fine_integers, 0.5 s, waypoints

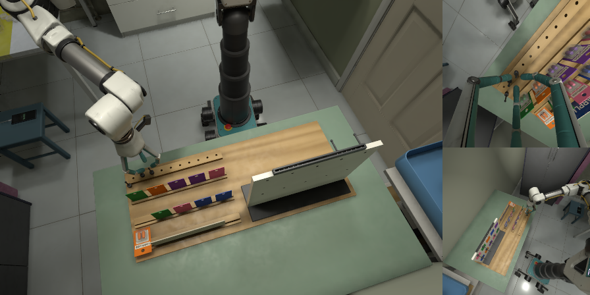R 484 -376 96, 0 1 -100, 95 31 0, 24, tips 0 -18 199, 16 9 200, -16 9 200. Base. Camera 851 -149 889, -44 3 -90, 13 99 -4
48370,-37627,9590,-18386,-25398,-73,2384,0,-1827,19910,1602,898,19983,-1577,935,19964,0,0,0

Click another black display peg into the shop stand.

48376,-37696,3719,-18384,-25469,-47,2366,0,-1830,19907,1594,896,19989,-1579,945,19959,10,1,2
